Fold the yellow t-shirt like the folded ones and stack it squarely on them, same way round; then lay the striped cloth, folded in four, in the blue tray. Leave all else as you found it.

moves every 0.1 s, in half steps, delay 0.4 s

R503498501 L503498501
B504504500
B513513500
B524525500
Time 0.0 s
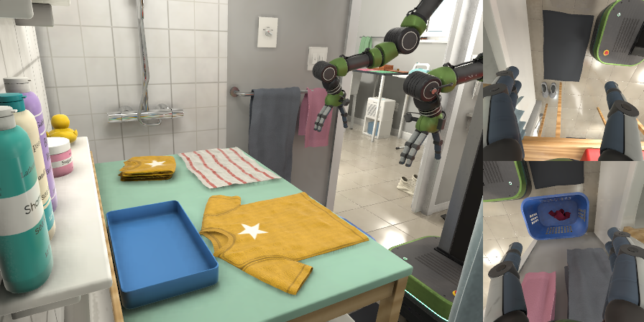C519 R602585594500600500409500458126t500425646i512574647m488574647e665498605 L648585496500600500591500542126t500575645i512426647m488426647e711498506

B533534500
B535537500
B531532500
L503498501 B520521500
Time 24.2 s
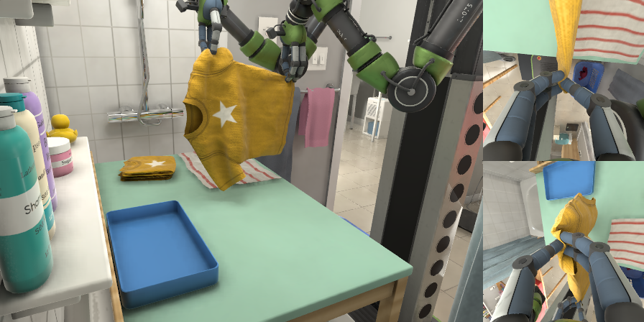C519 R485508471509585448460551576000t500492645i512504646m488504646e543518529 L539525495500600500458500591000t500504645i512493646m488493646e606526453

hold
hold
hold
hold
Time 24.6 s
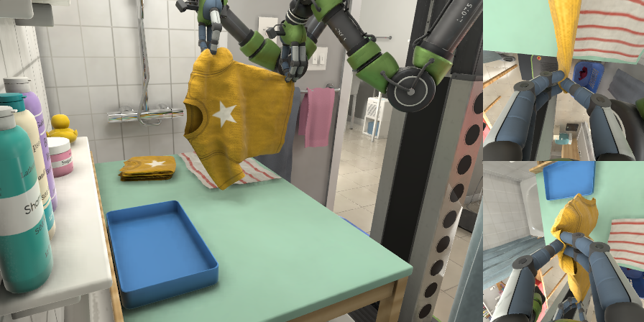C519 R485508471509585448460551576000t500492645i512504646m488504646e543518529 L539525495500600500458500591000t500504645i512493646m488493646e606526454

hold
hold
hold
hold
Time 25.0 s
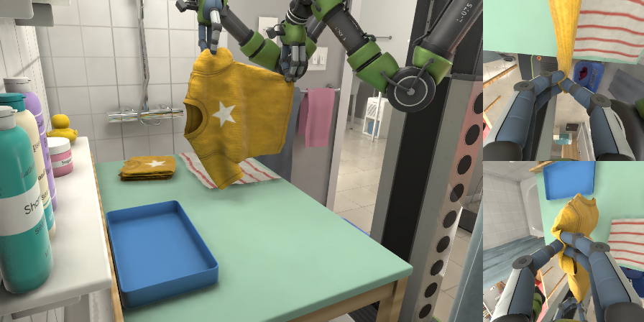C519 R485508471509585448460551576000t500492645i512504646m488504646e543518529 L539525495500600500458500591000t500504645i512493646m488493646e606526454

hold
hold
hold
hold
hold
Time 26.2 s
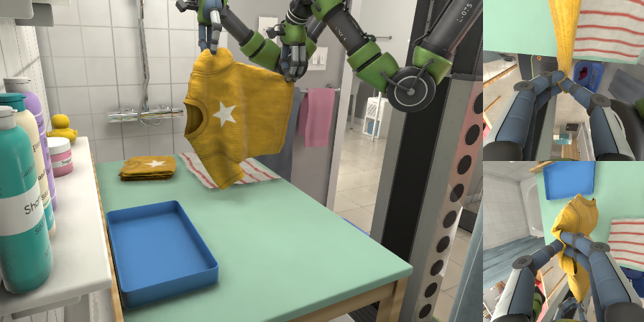C519 R485508471509585448460551576000t500492645i512504646m488504646e543518529 L539525495500600500458500591000t500504645i512493646m488493646e606526454

R510508484503500501500 L509508487
R514518470505500502500 L516518474
R521528458508502503500 L521528462
R523532452508502503500 L523534457
R525534452511502504500 L523536457
R525538452513500504500 L523538457
R525540452513500504500 L523540457
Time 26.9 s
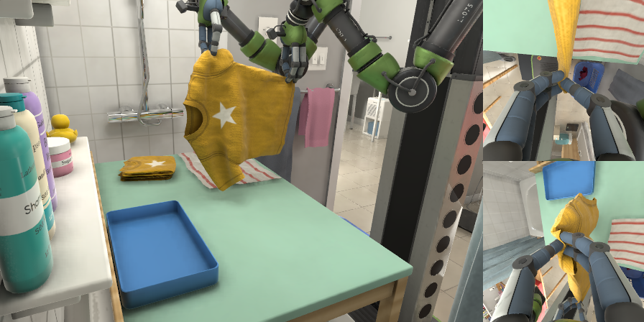C519 R486510468509586449460550577000t500492645i512504646m488504646e544519528 L540527493500600500458500591000t500504645i512493646m488493646e609527452

R525540452514500506500 L523542457
R525542452514502506500 L523544457
R525542452514502506500 L524544459
R525544452514502506500 L521544458
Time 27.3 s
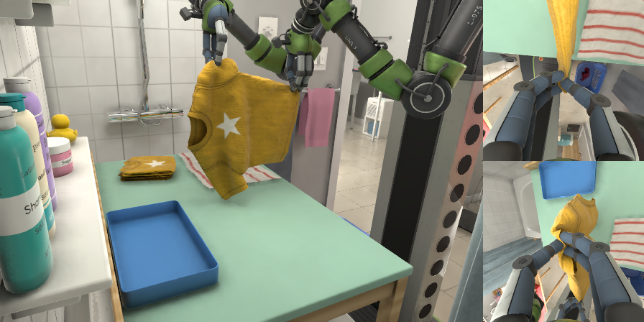C519 R489516461507589455460544580000t500492645i512504646m488504646e548520524 L543532486500600500458500591000t500504645i512493646m488493646e615530448

R524546450514502506500 L522544460
R524548450516500505500 L523546457
R524550450516500505500 L522548460
R526550449514500506500 L521550458
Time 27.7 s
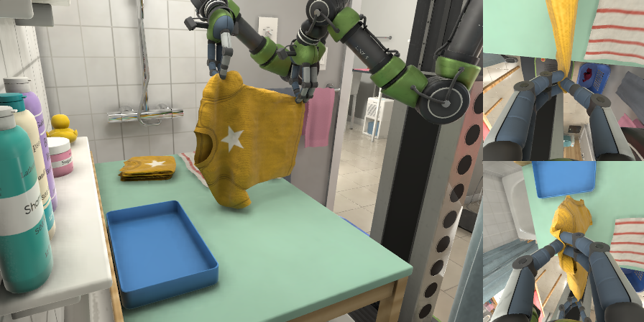C519 R493523454505592462459537584000t500492645i512504646m488504646e551521521 L546539480500600500458500591000t500504645i512493646m488493646e623532444

R527552451514500506500 L524550459
R527552451514502506500 L523552457
R527554451514502506500 L523552457
R526556449514502506500 L521554458
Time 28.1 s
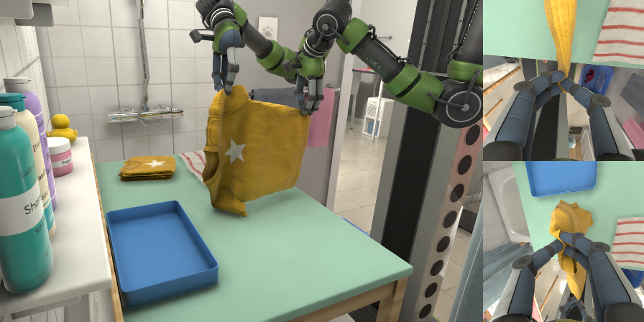C519 R496530446502595470458528586000t500492645i512504646m488504646e554522517 L549547473500600500458500591000t500504645i512493646m488493646e631532441

R526558449514500506500 L522556460
R525560447514500506500 L522558460
R526558449514500506500 L520558461
R519544463 L517542471
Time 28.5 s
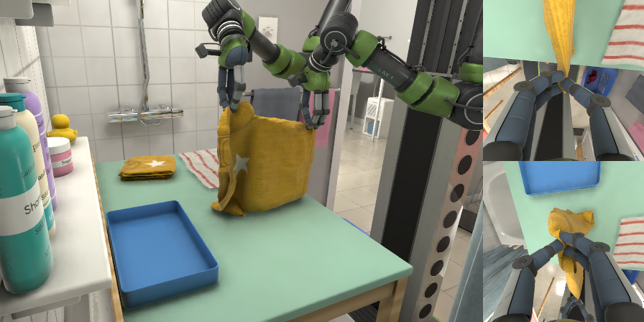C519 R499539438499597477458520589000t500492645i512504646m488504646e557522514 L552555466500600500458500591000t500504645i512493646m488493646e639533440

hold
hold
L503502501
hold
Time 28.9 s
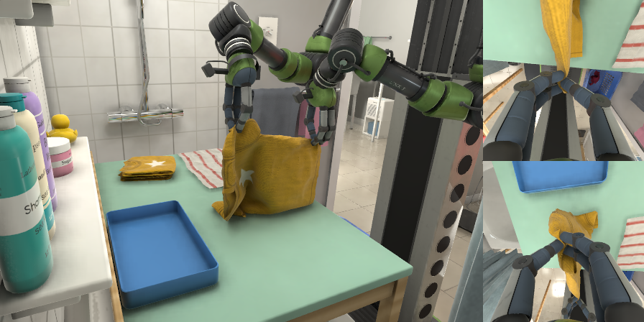C519 R503549430496599486458511590000t500492645i512504646m488504646e559521510 L555564460500600500458500591000t500504645i512493646m488493646e645532440

hold
hold
hold
hold
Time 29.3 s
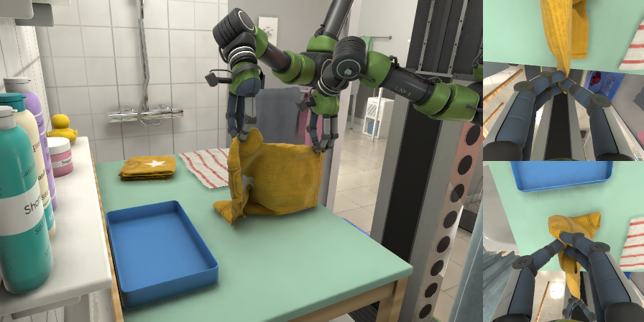C519 R504551429495599487458510590000t500492645i512504646m488505646e559521509 L555566458500600500458500591000t500504645i512493646m488493646e646532440

R502498504
hold
hold
hold
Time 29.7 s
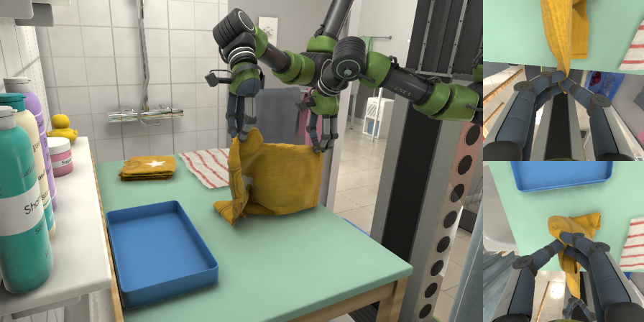C519 R504551429495599487458510590000t500492645i512504646m488505646e559521509 L555566458500600500458500591000t500504645i512493646m488493646e646532440

hold
hold
hold
hold
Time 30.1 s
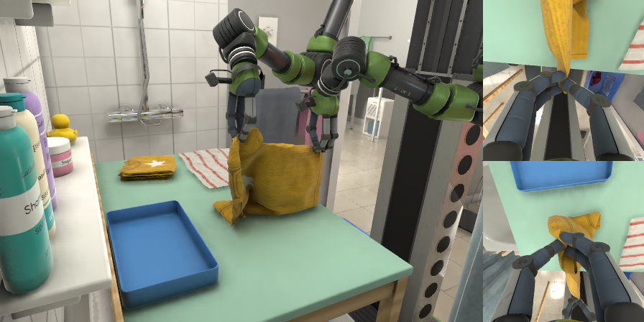C519 R504551429495599487458510590000t500492645i512504646m488504646e559521510 L555566459500600500458500591000t500504645i512493646m488493646e646532440

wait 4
R502500499 L502502499
R507510487502500499500 L508512489
R513522473 L513524478
R519532461504500500500 L518532469
R522538455504500500500 L519536463
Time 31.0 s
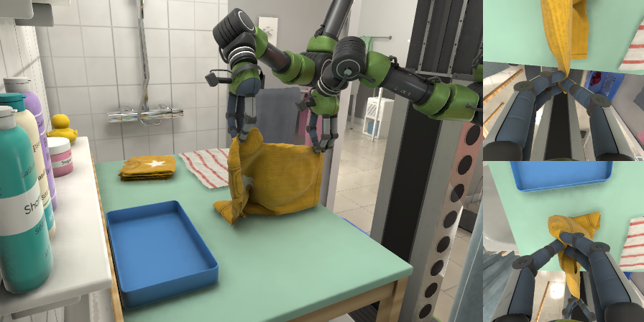C519 R504551429495599487458510590000t500492645i512504646m488504646e559521510 L555566458500600500458500591000t500504645i512493647m488493646e646532440

R522540455506500499500 L521538462
R522540455 L521540462
R520540456504500498500 L521540462
R520540456504500498500 L521540462
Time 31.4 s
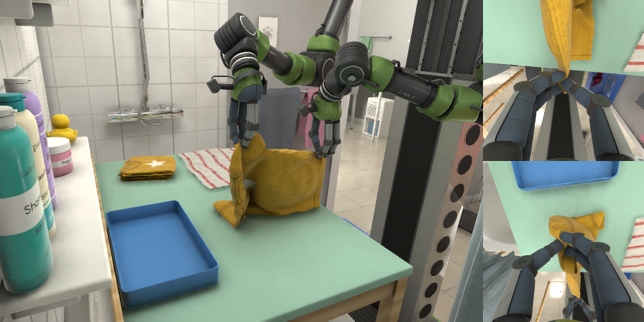C519 R506555424496599489458508590000t500492645i512504646m488505646e559520507 L557570454500600500458500591000t500504645i512493647m488493646e649532440

R520540456504502498500 L521540462
R522540455504502498500 L521540462
R522540455504500500500 L521540462
R522540455504500500500 L521540462
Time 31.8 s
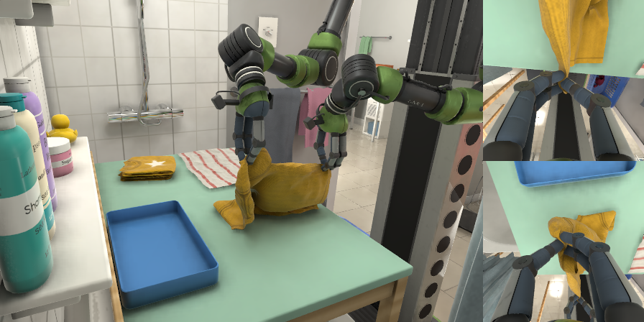C519 R509562417497600491458506590000t500492645i512504646m488505646e559518503 L560576448500600500458500591000t500504645i512493647m488493646e653531442

R522538455504500500500 L521538462
R520540456504500498500 L521540462
R522538455504500498500 L521540462
R520540456504500498500 L521540462
